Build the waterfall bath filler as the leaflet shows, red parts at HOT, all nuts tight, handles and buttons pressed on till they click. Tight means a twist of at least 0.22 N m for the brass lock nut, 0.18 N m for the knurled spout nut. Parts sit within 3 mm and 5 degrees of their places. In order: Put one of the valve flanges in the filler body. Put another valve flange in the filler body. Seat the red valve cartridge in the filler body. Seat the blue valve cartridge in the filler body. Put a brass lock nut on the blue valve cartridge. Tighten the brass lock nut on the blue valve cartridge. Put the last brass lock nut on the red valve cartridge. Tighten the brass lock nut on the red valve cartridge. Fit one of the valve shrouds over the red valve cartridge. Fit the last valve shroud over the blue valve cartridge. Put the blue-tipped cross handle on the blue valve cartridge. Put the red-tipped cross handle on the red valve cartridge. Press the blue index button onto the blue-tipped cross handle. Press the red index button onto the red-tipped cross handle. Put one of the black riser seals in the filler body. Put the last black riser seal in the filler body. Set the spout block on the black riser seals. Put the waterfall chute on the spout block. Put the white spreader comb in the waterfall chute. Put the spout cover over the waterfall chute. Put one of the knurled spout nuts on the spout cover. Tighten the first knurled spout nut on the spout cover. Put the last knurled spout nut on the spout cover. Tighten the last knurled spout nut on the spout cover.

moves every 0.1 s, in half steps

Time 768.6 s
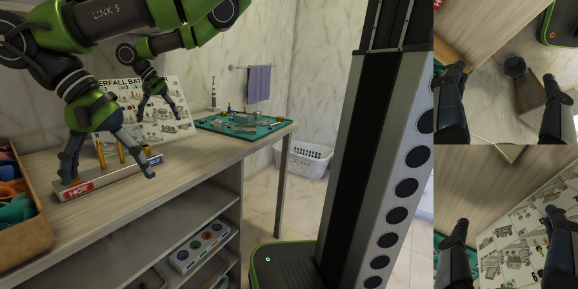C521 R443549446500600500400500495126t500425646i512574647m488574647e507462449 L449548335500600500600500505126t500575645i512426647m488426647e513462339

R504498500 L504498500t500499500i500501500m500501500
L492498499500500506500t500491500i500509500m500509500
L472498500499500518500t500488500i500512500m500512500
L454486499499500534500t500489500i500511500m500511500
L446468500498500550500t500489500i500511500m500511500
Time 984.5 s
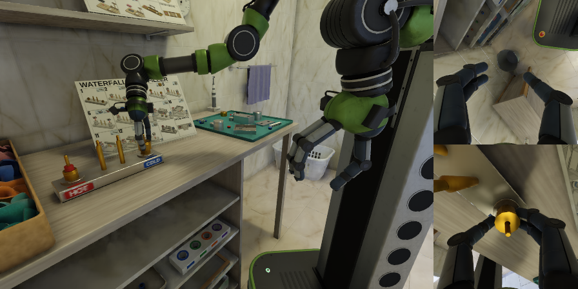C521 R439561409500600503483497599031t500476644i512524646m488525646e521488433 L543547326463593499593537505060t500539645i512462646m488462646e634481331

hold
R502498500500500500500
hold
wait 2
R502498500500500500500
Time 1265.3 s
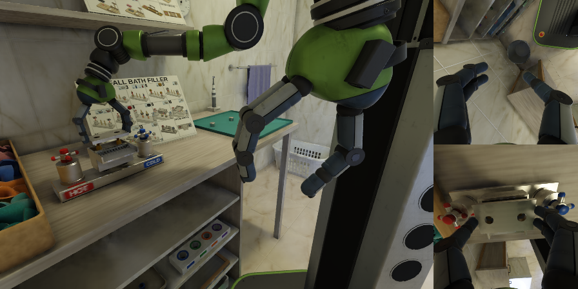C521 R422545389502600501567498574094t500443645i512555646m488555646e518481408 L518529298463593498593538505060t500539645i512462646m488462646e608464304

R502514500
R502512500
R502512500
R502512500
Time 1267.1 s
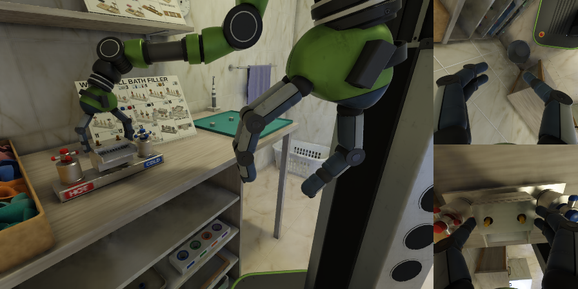C521 R422552389502600501567498574101t500440645i512558646m488558646e517480408 L518529298463593498593538505060t500539645i512462646m488462646e608464304

Rt500498500
Rt500499500
Rt500500501
R502496500
R502488500
R502472500t500501500
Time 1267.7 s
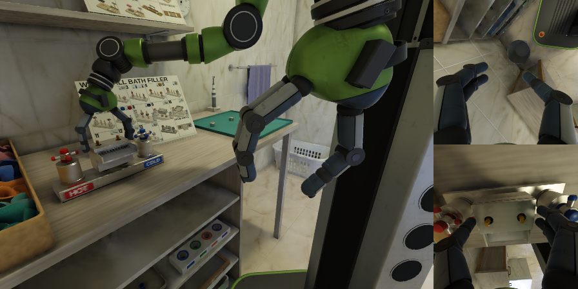C521 R422551389502600501567498574103t500439646i512559646m488559646e517480408 L518529298463593498593538505060t500539645i512462646m488462646e608464304

R504452504
R509432513
R516428523
R524448534
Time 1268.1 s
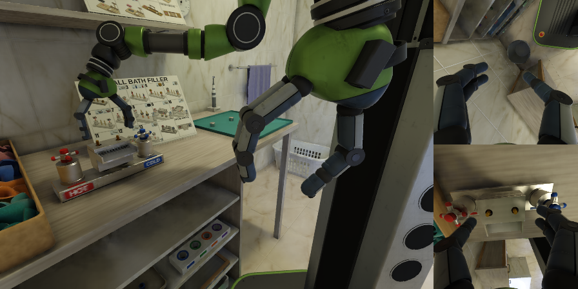C521 R423541391501600501567498574102t500440646i512559646m488559646e520481409 L518529298463593498593538505060t500539645i512462646m488462646e608464304

R525476538
R520494528
hold
hold
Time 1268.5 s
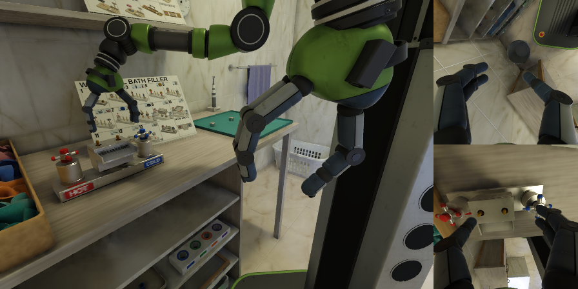C521 R425539396502600501567498574102t500440646i512559646m488559646e523482410 L518529298462593498593538505060t500539645i512462646m488462646e608464304

hold
hold
R506480506500496500500t500506500i500492500m500493500
R513464519500486500500t500512500i500487500m500487500
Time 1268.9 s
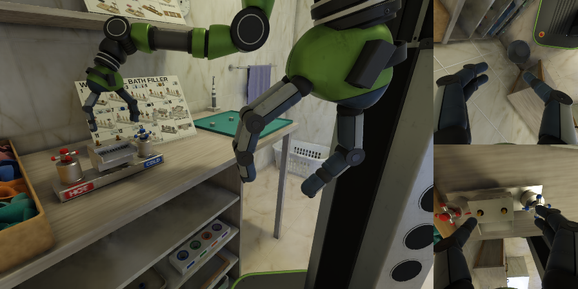C521 R426538396502600501566498575096t500443646i512555646m488556646e523482410 L518529298463593498593538505060t500539645i512462646m488462646e608464304

R532464551500464500500t500512500i500487500m500487500
R552480584500442500500t500511500i500487500m500487500
R570500612500422500500t500511500i500487500m500488500
R579512628500408500500t500512500i500488500m500488500
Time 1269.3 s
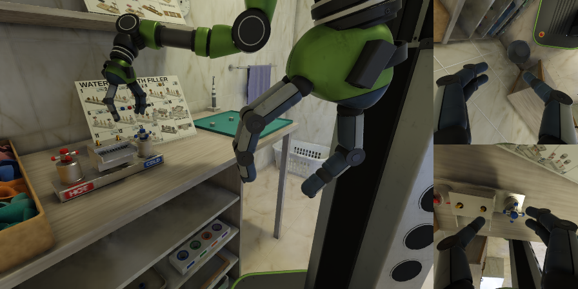C521 R433535409501600502539498592065t500457646i512539646m488540646e525482412 L518529298462593498593538505060t500539645i512462646m488462646e608464304

R584522635500402500500t500512500i500488500m500488500
R586526637504400500500t500512500i500488500m500488500
R588528637515410513500t500502499i500499500m500499500
R592528635526418526500t500507498i500495499m500495499
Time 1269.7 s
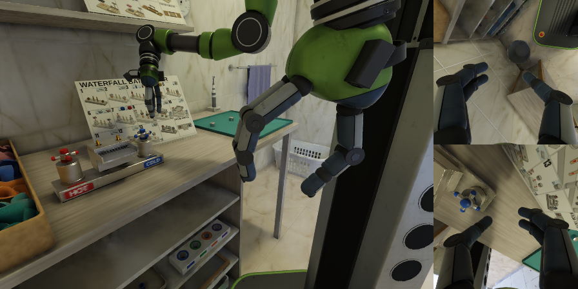C521 R446539432494600506488494599045t500468645i512530646m488530646e527482416 L518529298463593498593538505060t500539645i512462646m488462646e608464304

R594530635538418533500t500502500i500500501m500499500
R594528635546410530500t500507499i500495499m500495499
R592528633551398518500t500501501i500498501m500498501
R588528633548390502500t500503500i500497500m500498500
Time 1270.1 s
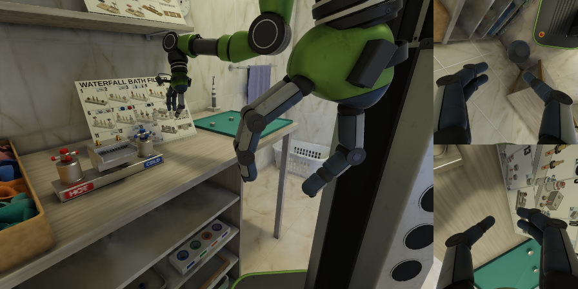C521 R460544454471594519445468577037t500472645i512526646m488527646e539484413 L518529298462593498593538505060t500539645i512462646m488462646e608464304

R586528633539384483500t500508498i500493499m500493499
R582528637528382468500t500502500i500498500m500498500
R582528638511388455500t500498501i500501500m500500501
R584528643496396446500
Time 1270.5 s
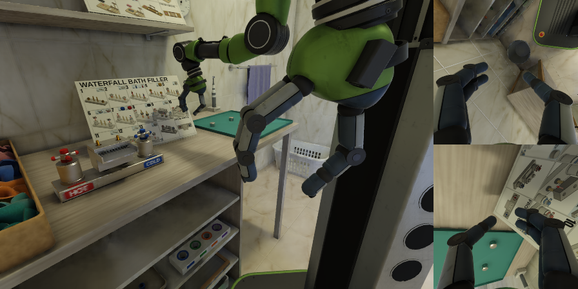C521 R472549476474596514407471524033t500475645i512524646m488525647e537484416 L518529298462593498593538505060t500539645i512462646m488462646e608464304

R585528645488406447500
R586528643485410455500m500501500
R584530639490412469500
R581532628495414482500
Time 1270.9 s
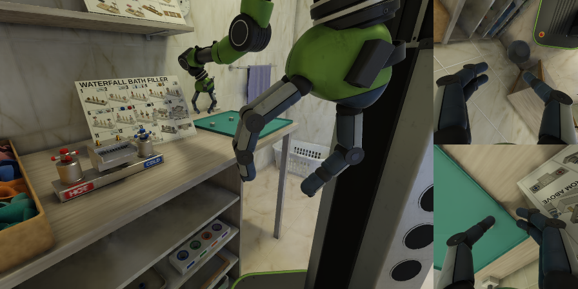C521 R485554499493600498403493477035t500473646i512525646m488526647e527481429 L518529299462593498593538505060t500539645i512462646m488462646e608464304

R570536608501424492500
R556540584502440496500
R536540553504460498500
R518536527
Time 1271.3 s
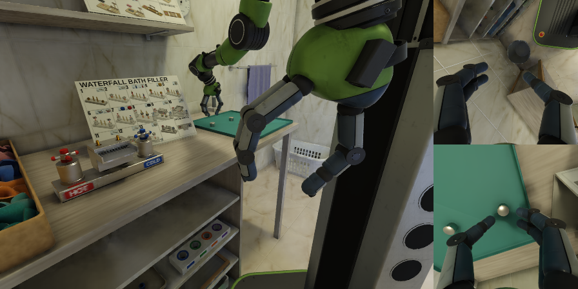C521 R493561511496600496415494448036t500473646i512525646m488526647e527479436 L518529299462593498593538505060t500539645i512462646m488462646e608464304

R505526510
R500514504
R500506500
hold
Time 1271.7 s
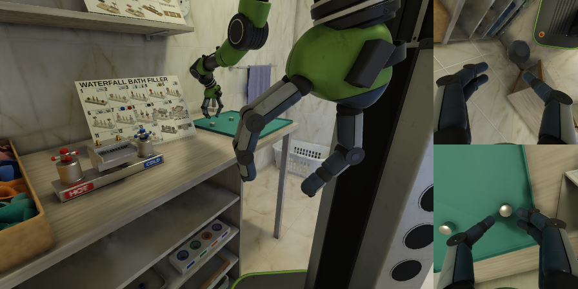C521 R493563513496600497416495446036t500473646i512525646m488526647e526479437 L518529299462593498593538505060t500539645i512462646m488462646e608464304

hold
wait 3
R498498498
hold
R498498498
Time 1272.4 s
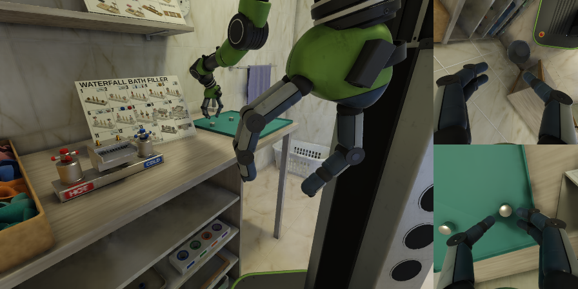C521 R493563512496600497416495446036t500473646i512525646m488526647e526479437 L518529299462593498593538505060t500539645i512462646m488462646e608464304

hold
R500498498
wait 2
R502508498
R502518498
R502532498
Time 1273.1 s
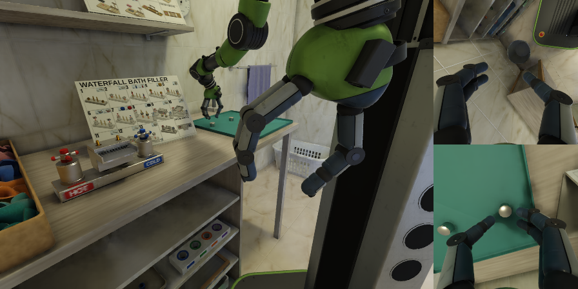C521 R493565512496600497416495446036t500473646i512525646m488526647e526479437 L518529299462593498593538505060t500539645i512462646m488462646e608464304

R502540498500500502500
R500542498
R500536498
R500526498
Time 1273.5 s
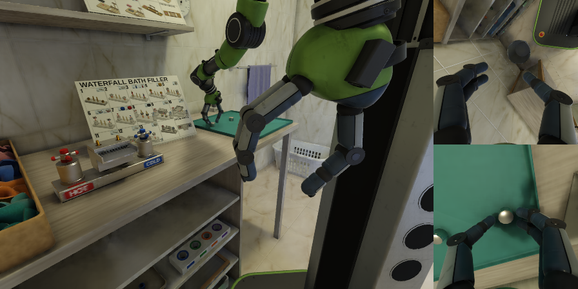C521 R493571512495600497416494446036t500473646i512525646m488526647e524477440 L518529299462593498593538505060t500539645i512462646m488462646e608464304

R502516498
hold
hold
hold
hold
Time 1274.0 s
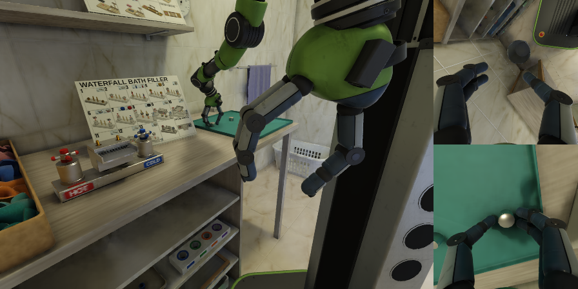C521 R493573512495600497416494446036t500473646i512525646m488526647e524477441 L518529299462593498593538505060t500539645i512462646m488462646e608464304

Rt500505500i500496500m500494500
hold
Rt500505500i500496500
Rt500505500i500496500m500494500
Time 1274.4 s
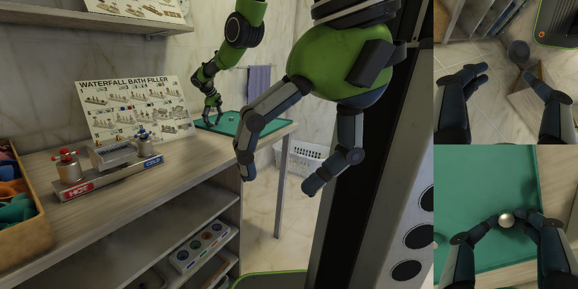C521 R493573512495600497416494446026t500478646i512522646m488520647e524477441 L518529299462593498593538505060t500539645i512462646m488462646e608464304

Rt500505500i500496500m500494500
Rt500505500i500496500m500494500
Rt500500499i500496500m500499499
Rt500499499i500499500
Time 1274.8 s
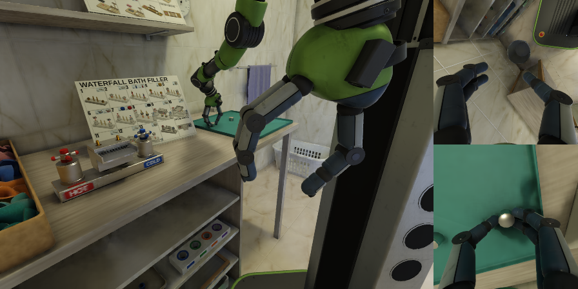C521 R493573512495600497416494446022t500479646i512518647m488518647e524477441 L518529299462593498593538505060t500539645i512462646m488462646e608464304

Rt500511496i500494498m500490497
Rt500522491i500487495m500483494
Rt500528487i500481492m500478491
Ri500481492m500477491
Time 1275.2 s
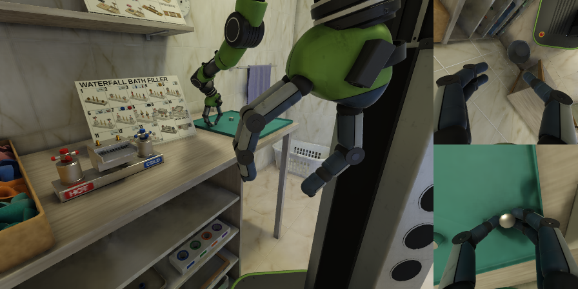C521 R493573512495600497416494446017t500483644i512517646m488517647e524477441 L518529299462593498593538505060t500539645i512462646m488462646e608464304

Rm500477490
Rt500519492i500485494m500481492
R500496498t500516494i500487495m500482493
R500494498
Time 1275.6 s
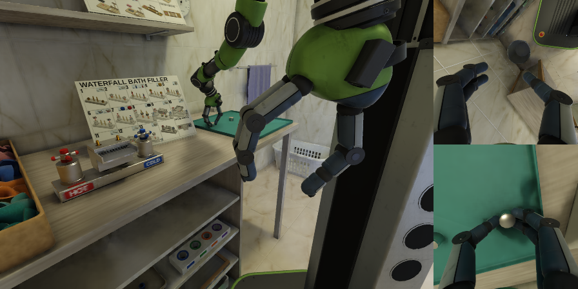C521 R493573512495600497416494446018t500483644i512517646m488517647e524477441 L518529299462593498593538505060t500539645i512462646m488462646e608464304

R500488498
R500484498
R496474494500496500500
R491464481500490500500
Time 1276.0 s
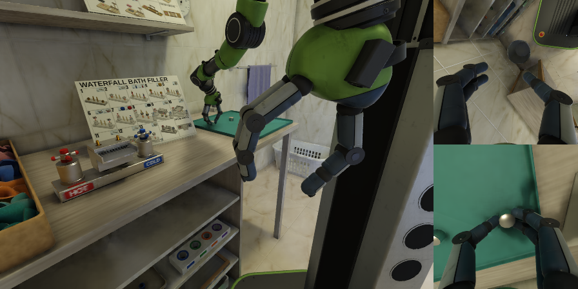C521 R493571512495600497417495445018t500482645i512517646m488517647e524477440 L518529299462593498593538505060t500539645i512462646m488462646e608464304

R477456460500478500500t500519493i500486495m500482493
R461452433500462500500t500521491i500484494m500480492
R443452403500446500500t500523489i500482492m500478490
R429452382500434500500t500524488i500481492m500477490
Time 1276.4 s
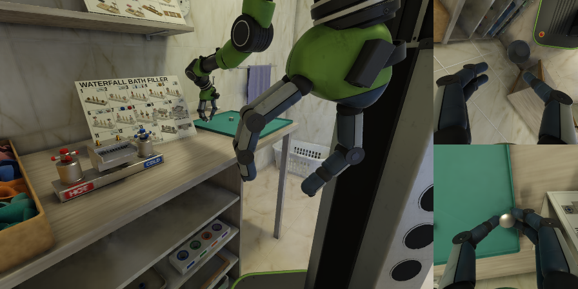C521 R486563501496600496430495428017t500483645i512517646m488517647e528481430 L518529299462593498593538505060t500539645i512462646m488462646e608464304

R420454368500426500500
R416456361500422500500t500524489
R416460359498420500500
R414462359498418502500
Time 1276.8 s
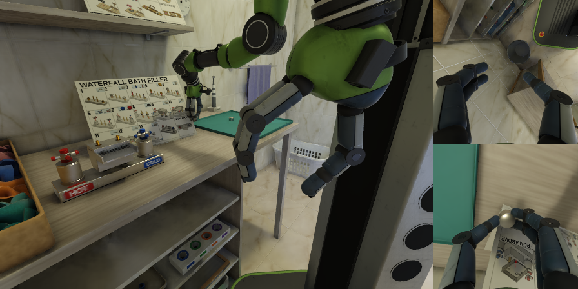C521 R473557479499600495467495406017t500483644i512517646m488517647e536484417 L518529298462593498593538505060t500539645i512462646m488462646e608464303

R414462361498418502500
R414460361498418502500
R412460359498418502500
R412460359498418502500
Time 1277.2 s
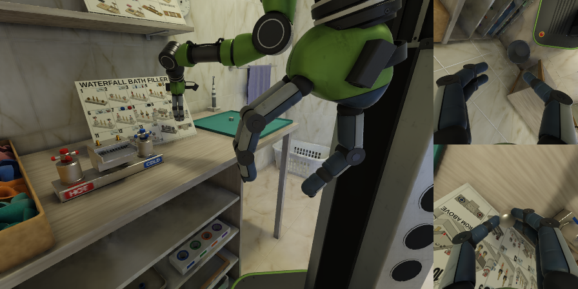C521 R460550457501600495511495401017t500483644i512517646m488517647e541484412 L518529298462593498593538505060t500539645i512462646m488462646e608464303

R412462359498418502500
R412462359498418502500
R412460359498420500500
R412460359498420500500
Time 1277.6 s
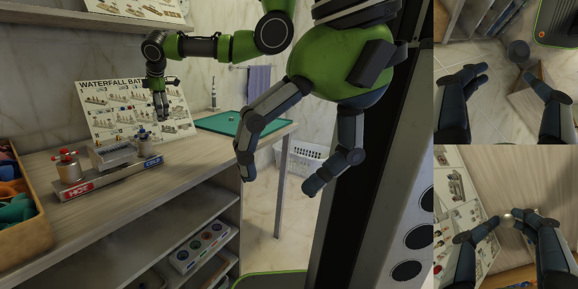C521 R446544434503600496554495416017t500483644i512517646m488517647e540484411 L518529298462593498593538505060t500539645i512462646m488462646e608464304

R412460359498420500500
R410460359498418502500
R410462359498418502500
R410462357498418502500
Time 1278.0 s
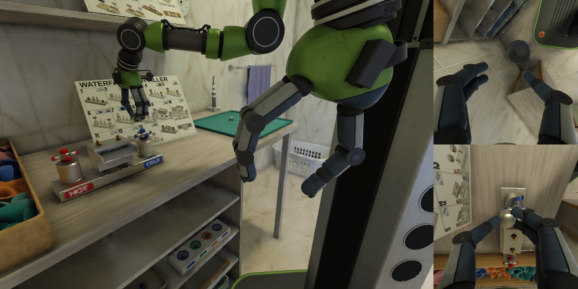C521 R433538411505600498585494448017t500483644i512517646m488517647e532484410 L518529298462593498593538505060t500539645i512462646m488462646e608464304

R412466359498420502500
R414474363498422500500
R425492380498430500500
R439514403498444500500
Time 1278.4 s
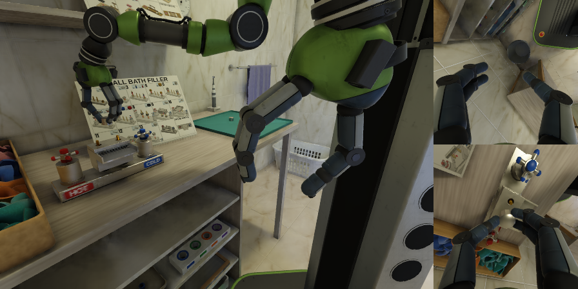C521 R420535390506600500599494487017t500483644i512517646m488517647e520481406 L518529298463593498593538505060t500539645i512462646m488462646e608464304

R459532435498462502500
R477536464498478502500
R491530485
R498520496
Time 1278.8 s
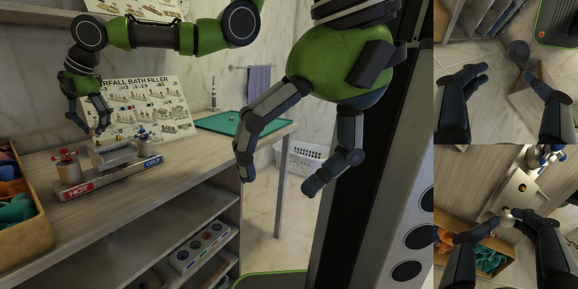C521 R416541384506600501600494500017t500483644i512517646m488517647e514479403 L518529298463593498593538505060t500539645i512462646m488462646e608464304

hold
R500504500
hold
hold
Rt500523490i500480492m500476490
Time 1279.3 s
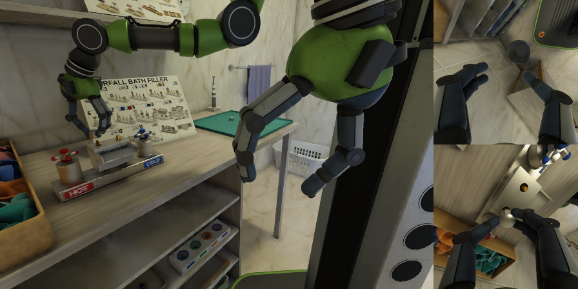C521 R416542384506600500600494500017t500483644i512517646m488517647e514479403 L518529298463593498593538505060t500539645i512462646m488462646e608464304

hold
hold
hold
R504498502
hold
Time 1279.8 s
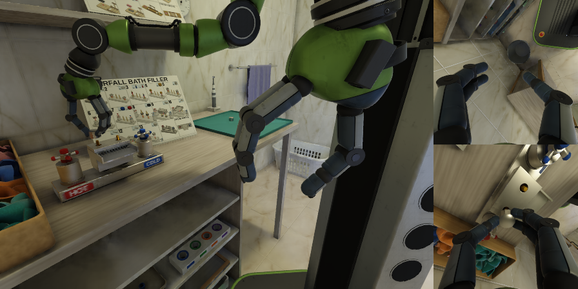C521 R416542384506600500600494500017t500483645i512517646m488517647e514479403 L518529298463593498593538505060t500539645i512462646m488462646e608464304

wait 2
R504498500
R506500502498502500500
R506504504
R506508504
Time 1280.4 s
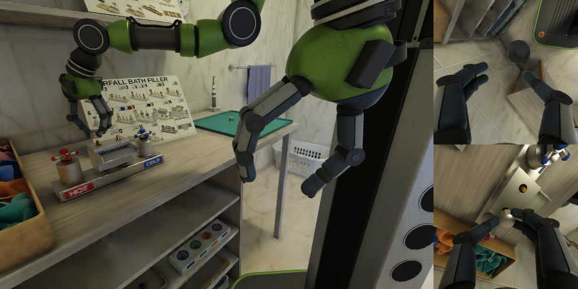C521 R416542384506600500600494499017t500483645i512517646m488517647e515479404 L518529298463593498593538505060t500539645i512462646m488462646e608464304

R504512502
R504514502
R502514500
R502514500
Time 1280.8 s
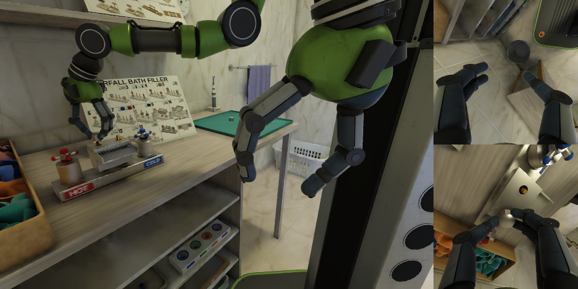C521 R416544385506600499600494499017t500483645i512517646m488517647e515479404 L518529298463593498593538505060t500539645i512462646m488462646e608464304

R502514500
R502498500
hold
hold
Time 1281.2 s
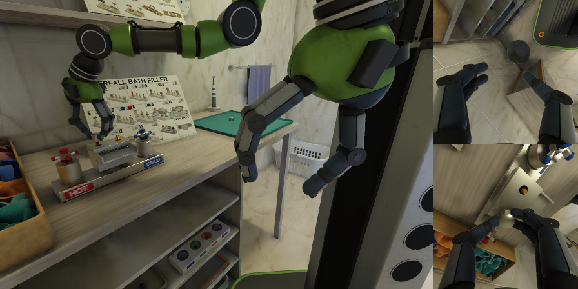C521 R417544384506600499600494499017t500483645i512517646m488517647e515479404 L518529298462593498593538505060t500539645i512462646m488462646e608464304

hold
hold
hold
hold
R504496500
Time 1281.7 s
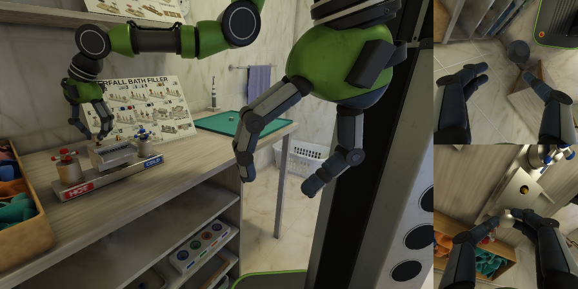C521 R416544384506600499600494499017t500482645i512516646m488517647e515479404 L518529298463593498593538505060t500539645i512462646m488462646e608464304

R502494500
R502492500502500500500
R498494500
R498498500
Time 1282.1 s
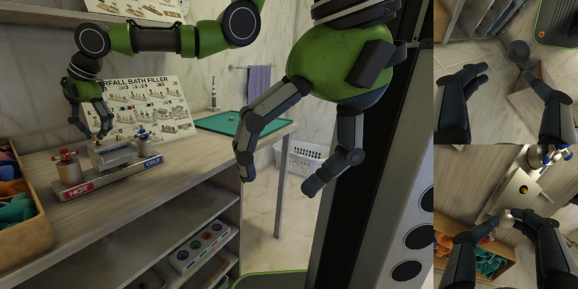C521 R416544384506600500600494499017t500482645i512516646m488517647e515479404 L518529298463593498593538505060t500539645i512462646m488462646e608464304

R498506500502500500500
R500510500
R502512500
R502512500
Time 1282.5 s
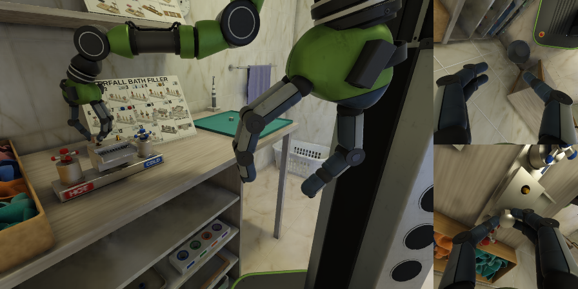C521 R416545384506600501600494499017t500482645i512516646m488517647e514479403 L518529298463593498593538505060t500539645i512462646m488462646e608464304

R502514500
hold
hold
hold
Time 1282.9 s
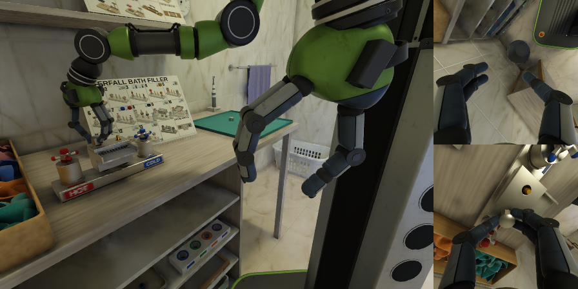C521 R416546384506600501600494499017t500482645i512516646m488517647e514479403 L518529298462593498593538505060t500539645i512462646m488462646e608464304

hold
R502500502500522500500t500525489i500480491m500475489
R502498502500550502500m500475488
R504498502500588502500
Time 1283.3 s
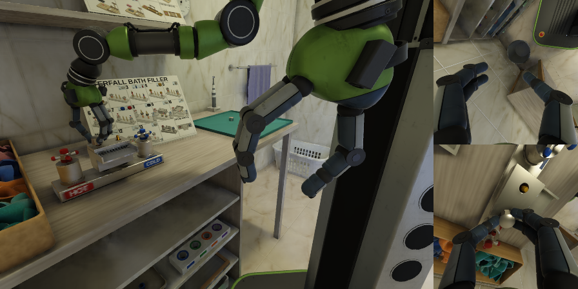C521 R416546384506600500599494489017t500482645i512516646m488517647e513479403 L518529298462593498593538505060t500539645i512462646m488462646e608464304

R504498502500618502500
R504498502500638502500
R504498502502648502500
R504498502502650500500
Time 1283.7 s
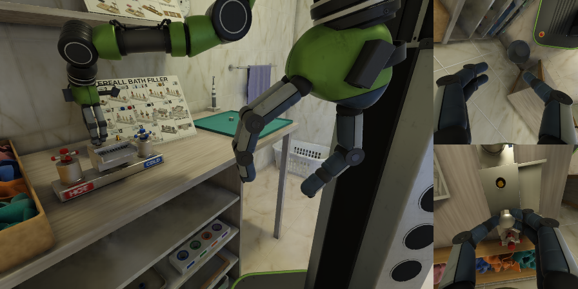C521 R416546384504600495570494429017t500482645i512516645m488516646e508476399 L518529298463593498593538505060t500539645i512462646m488462646e608464304

R504498502502652500500
R504498500502652500500
R504498500502652498500
R504498500502652498500
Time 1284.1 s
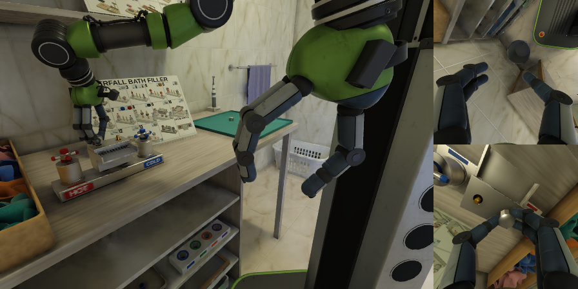C521 R417547384498600494483494402017t500482645i512516645m488516646e496470395 L518529298462593498593538505060t500539645i512462646m488462646e608464304

R504498500500652498500
R504498500500652498500
R504498500500652498500
R502498500498650498500
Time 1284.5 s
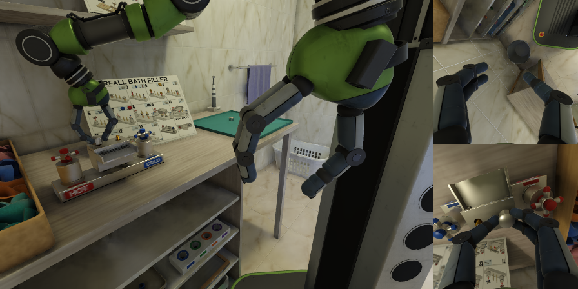C521 R417547384495600498416494447017t500482645i512516645m488516646e485462395 L518529298462593498593538505060t500539645i512462646m488462646e608464304

R502498500498652498500
R502498498498652498500
R502498498498652500500
R502498500496652500500
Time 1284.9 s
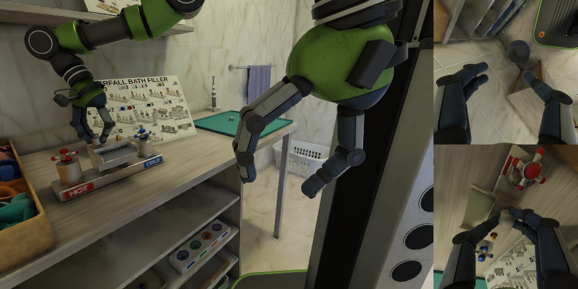C521 R417547384495600503404494527017t500482645i512516645m488516646e483461399 L518529298463593498593538505060t500539645i512462646m488462646e608464304

R500498500496652502500
R500498500496652502500
R500498500496652502500
R500498500496654502500
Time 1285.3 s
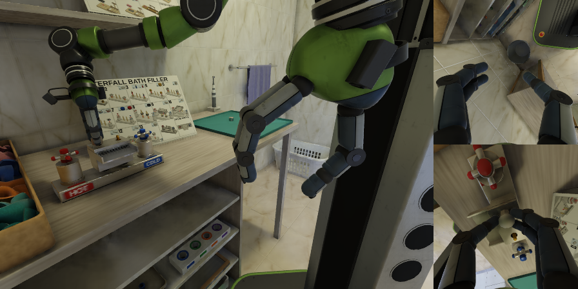C521 R416547384497600506446493584017t500482645i512516645m488516646e492468404 L518529298462593498593538505060t500539645i512462646m488462646e608464304

R500498500498654502500
R500498502498654502500
R500498502498652502500
R500498502498652504500
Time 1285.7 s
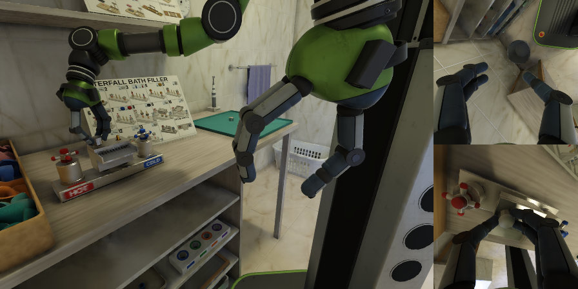C521 R416547384504600506537493593017t500482645i512516645m488516646e504475406 L518529298463593498593537505060t500539645i512462646m488462646e608464304

R500498502498648504500
R500498502500628506500
R500498502500602506500
R500498500500564504500
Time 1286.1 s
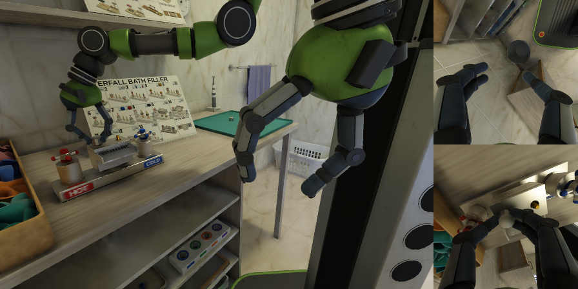C521 R416547384505600503587494549017t500482645i512516645m488516646e512479405 L518529298463593498593538505060t500539645i512462646m488462646e608464304

R502498500500534504500
hold
hold
hold
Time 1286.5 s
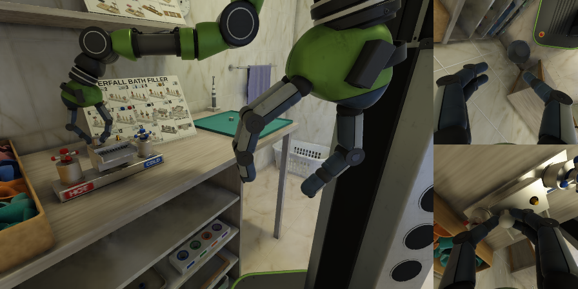C521 R416547384504600502591495540017t500482645i512516645m488516646e514479405 L518529298463593498593537505060t500539645i512462646m488462646e608464304

hold
R500494500t500514495i500490496m500487495
R500490500500496500500t500499500i500499500m500499500
R500484500500476500500t500499500i500501500m500501500
R502478498500452500500t500498500i500502500m500502500
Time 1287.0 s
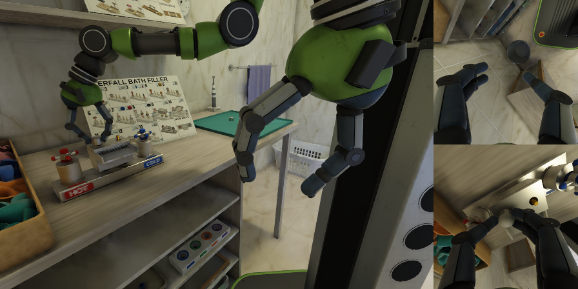C521 R416546384505600502590495543021t500480646i512518646m488518647e514479405 L518529298463593498593538505060t500539645i512462646m488462646e608464304

R502478498500414500500t500497499i500503499m500503499
R504486498500384500500t500492500i500508500m500508499
R504494498500362500500t500492500i500508501m500509500
R502498498498352500500i500507501
